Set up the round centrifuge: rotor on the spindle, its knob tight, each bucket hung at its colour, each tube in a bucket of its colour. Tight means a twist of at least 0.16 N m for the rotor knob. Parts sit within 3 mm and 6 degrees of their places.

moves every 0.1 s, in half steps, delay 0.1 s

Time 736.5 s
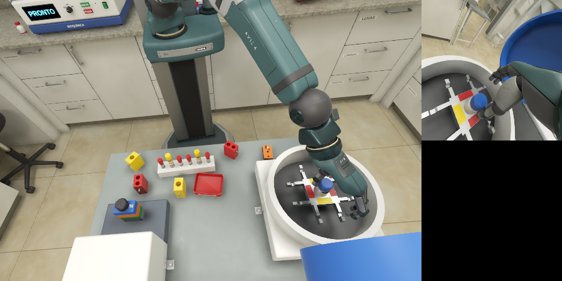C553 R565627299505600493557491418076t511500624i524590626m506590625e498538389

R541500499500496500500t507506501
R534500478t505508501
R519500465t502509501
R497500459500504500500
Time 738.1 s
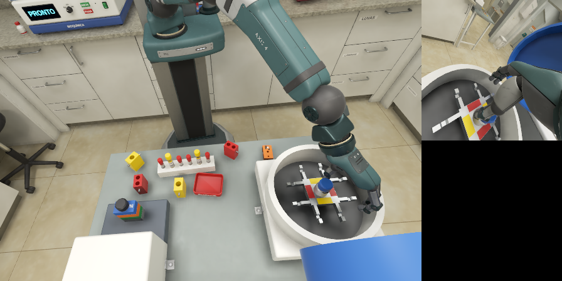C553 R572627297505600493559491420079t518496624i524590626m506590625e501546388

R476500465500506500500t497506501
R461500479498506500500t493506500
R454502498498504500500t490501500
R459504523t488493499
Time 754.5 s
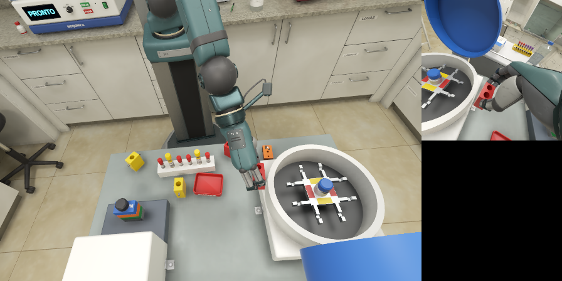C553 R525614307536593499496500400039t515519625i524573625m506574625e478511398

R599490483498486498500
R573498487498490498500
R540512493
R514526499
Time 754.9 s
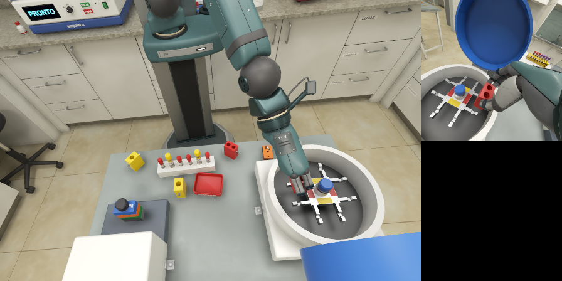C553 R544612303536593502505500400039t515519625i524573625m506574625e484517395

R502534502
R500532502
R498524500
R498510500
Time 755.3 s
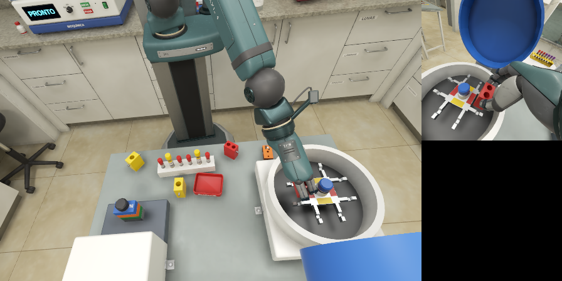C553 R545619304537593502505500400039t515519625i524573625m506574625e486520394

R498502500
hold
R500502500
hold
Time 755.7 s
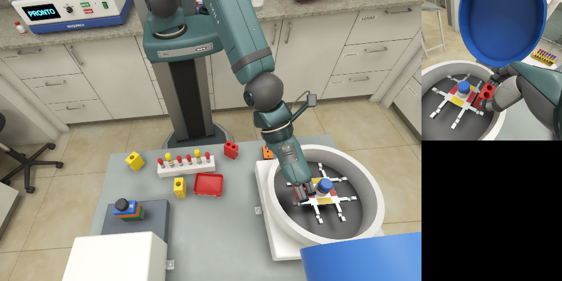C553 R545620303537593502505500400039t515519625i524573625m506574625e486521393

hold
hold
R496500499
R494502499498502498500
R496506499
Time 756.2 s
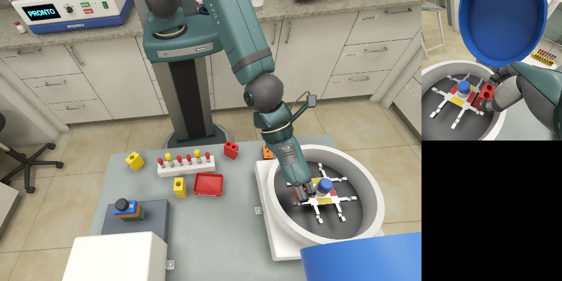C553 R544620303537593502505500400039t515519625i524573625m506574625e486521393

R500510500
R500512500
R500512500
R500508500
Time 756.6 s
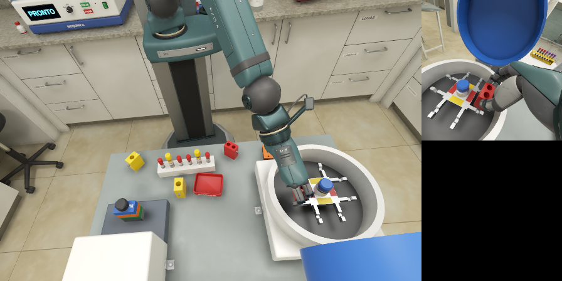C553 R544623303538593501504499400039t515519625i524573625m506574625e486522392

hold
R500500500
hold
hold
R498520500
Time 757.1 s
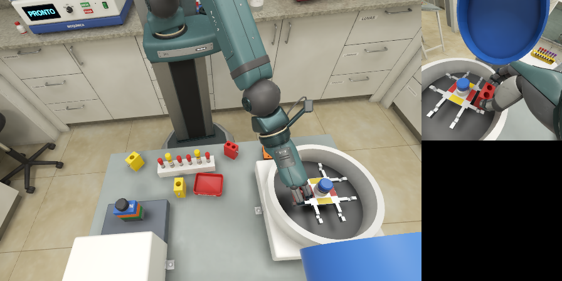C553 R544624303538593501504499400039t515519625i524573625m506574625e486522392

R498538500
R500542500
R500532500
R500520502
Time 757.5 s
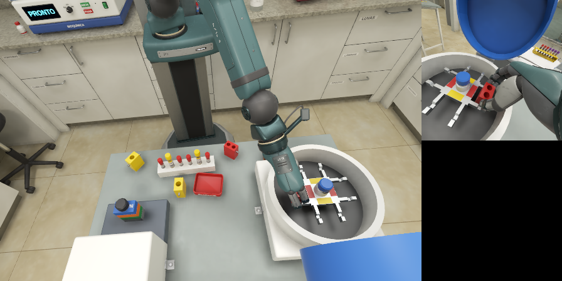C553 R544632303538593501504499400039t515519625i524573625m506574625e488527390

R500508500t501510498i499496499m500495499
R500504500t500503500i500499500m500498500
Rt500499500i500501500m500501500
R498502500t500497500i500503500m500503500
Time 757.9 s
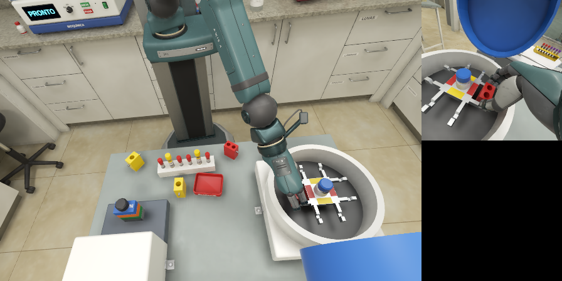C553 R544633303538593501504499400041t515518625i524574626m506574626e488527389

Rt500495500i500505500m500505500
Rt500495500i500506500m500507500
Rt500497500m500507500
Ri500502500
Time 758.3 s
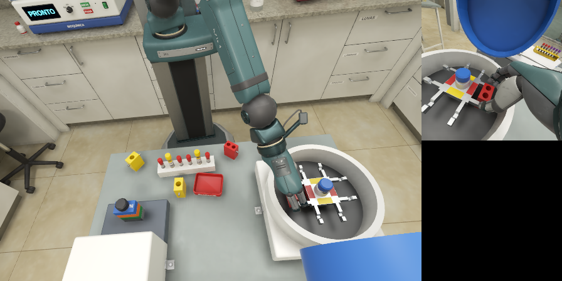C553 R544633303538593501504499400053t515513625i524580625m507581625e488528389

Rm500501500
Rm500498500
hold
R499490504500498502500t500498500i500502500m500501500
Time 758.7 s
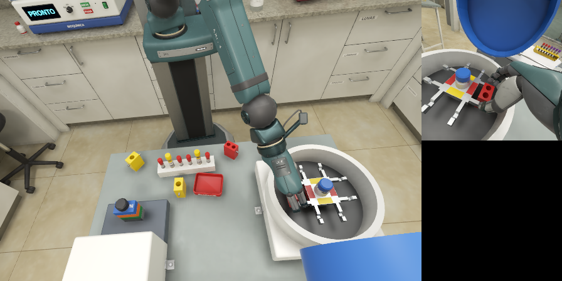C553 R544633303538593501504499400053t515513625i524580625m506581625e488528389

R494466509499496504500
R484448523496490509500t500499500m500501500
R467444549491478519500
R453456571485466528500
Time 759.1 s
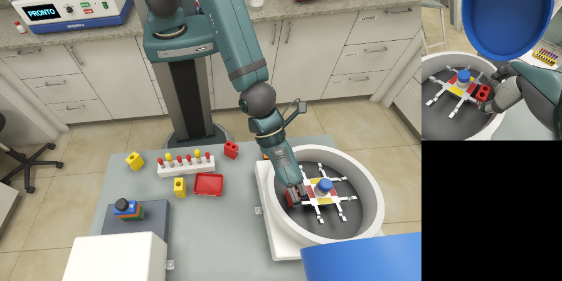C553 R540624309530595501513496401056t515511625i524582625m507582625e485518395

R447474582481458535500
R446496586481452539500
R446514584481450539500
R447528582483452538500
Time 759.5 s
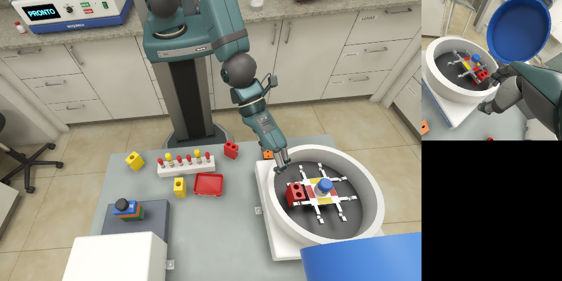C553 R527622326505600492548490413056t515511625i524582625m507582625e479506405

R447538582483454536500
R449546580484458532500
R453550571489468526500
R458554562493476519500
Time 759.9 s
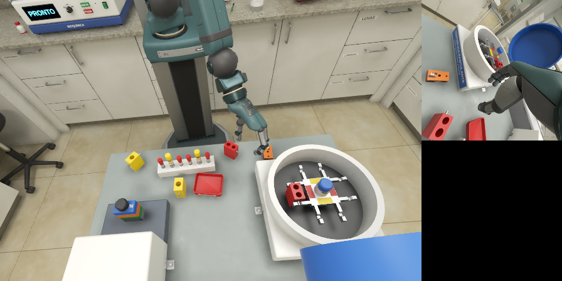C553 R516630341487597479572495431056t515511625i524582625m507582625e478504408

R462556554493482515500
R465554549496488511500
R471548539497492508500
R479536527497494504500
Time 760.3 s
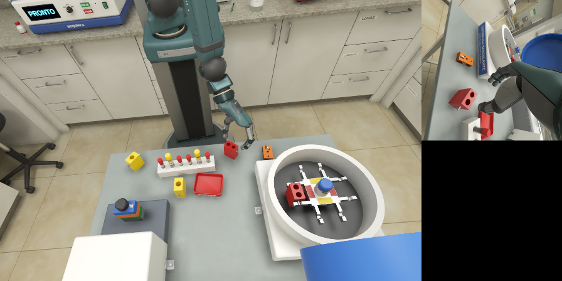C553 R508642352480594473580499440056t515511625i524582625m507582625e480507405

R489520514500498502500
R497506506
R498502502
hold
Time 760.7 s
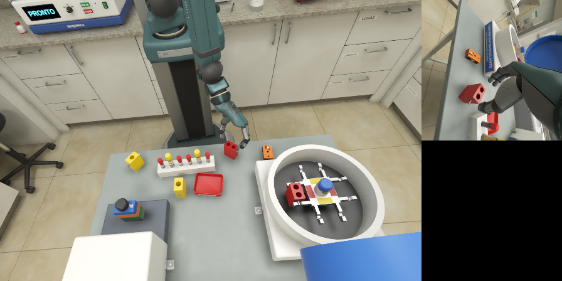C553 R506646355479594472581500441056t515511625i524582625m507582625e481509402

R500500500
hold
hold
R500514500500498502500
R500530500
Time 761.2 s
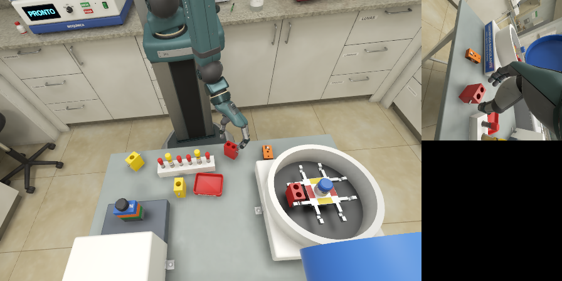C553 R506647355479594471581500442056t515511625i524582625m507582625e482510401

R500534500t501505500i500498500m500498500
R500528500t500505500i500495500m500495500
R500518502t500505500m500495500
Rt500504500i500495500m500495500
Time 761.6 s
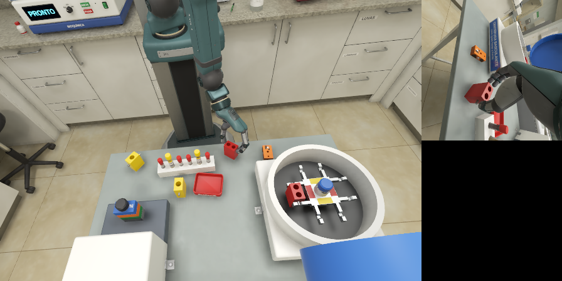C553 R506653355479594471582501442048t515516625i524578625m506578625e484515397

Rt500504500i500495500m500495500
R500500500t500504500i500495500m500495500
Rt500499500i500495500m500495500
Rt500503499i500499499m500499499
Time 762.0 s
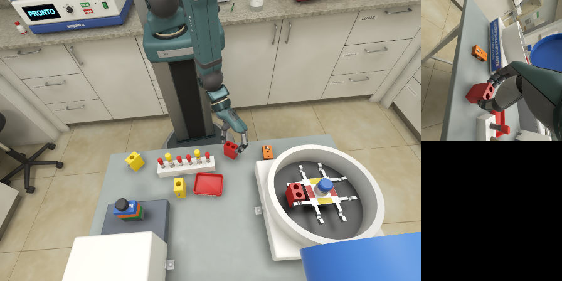C553 R506653355479593471582501442042t515517625i524574626m507574626e484516397

Rt501507499i499499500m500499499
R498500498505508495500
R499500496510518490500i500498500m500498500
R499500496517530483500t500506499i500496499
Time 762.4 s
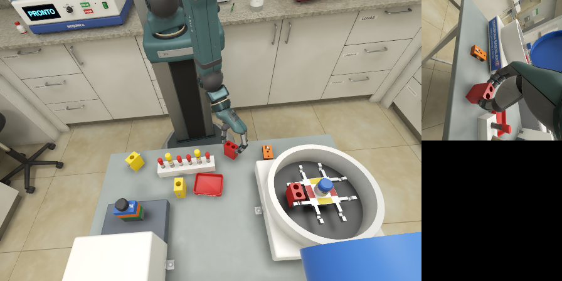C553 R506653355481595476578500437041t515519624i524575626m507575625e484515397

R497500495524542478500m500497499
R495500493523548474500
R495500495521550471500
R494502497518552469500
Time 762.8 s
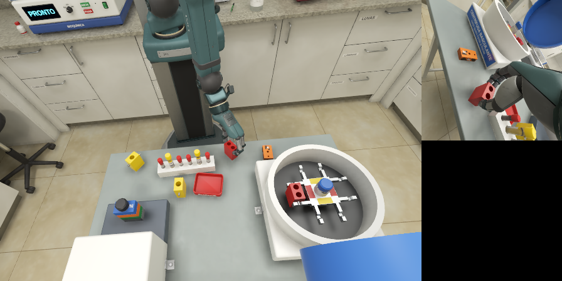C553 R506653355495600497551500414040t515519624i524574625m507574625e481515396

R494502497514552468500
R492502499512552466500
R492502501509550463500
R491502503505548462500
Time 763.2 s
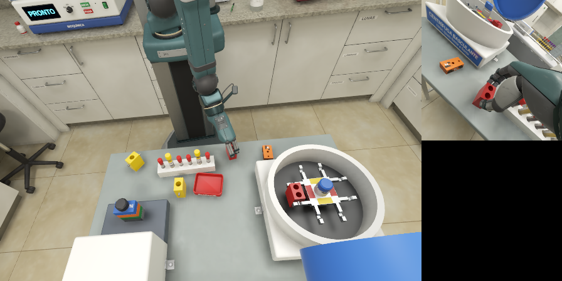C553 R505654355522598503515500401040t515519624i524574625m507574625e480516394

R491504503501546462500
R493504503500536467500
R496502501498524475500
R498502502499514486500
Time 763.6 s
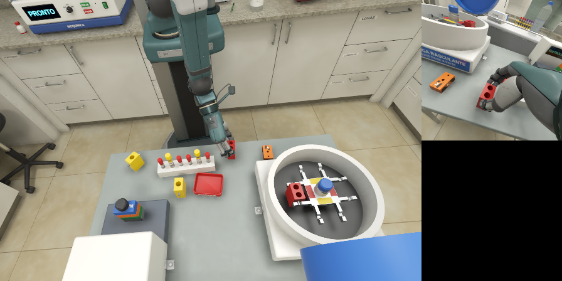C553 R505654355545589495488500401040t515519624i524574625m507574625e480520391

R498500500
hold
R500498500498500500500
hold
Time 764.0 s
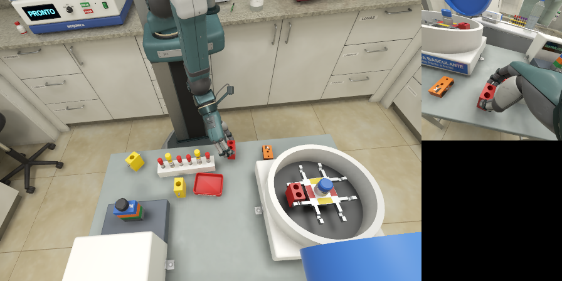C553 R505654355547588493485500401040t515519624i524574625m507574625e480521390

R500500500
hold
hold
R505472497t502510499i499496500m499496500
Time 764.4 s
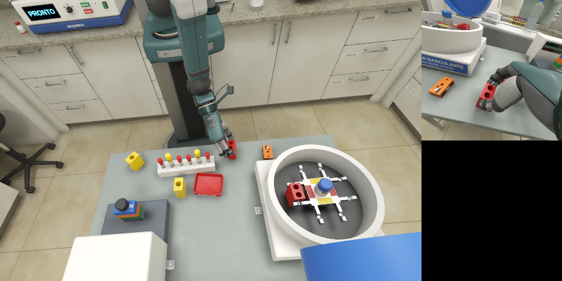C553 R505654355547588493485500401041t515519624i524574625m507574625e480521390

R514442490500498500500t502512498i499494499m499494499
R530416481500496500500t502513498
R544400471500494500500i500493499
R553390463500492500500
